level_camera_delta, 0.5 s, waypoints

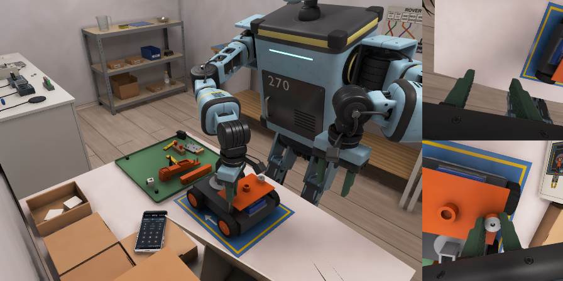R 50 586 666, 0 100 0, -40 0 -92, 22. L 286 465 562, 0 100 -1, -66 1 75, 55. Base. Camera 1517, -1 51 86, 100 2 0

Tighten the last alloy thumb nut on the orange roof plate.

R499500501500630500478 L500500500 B500500500
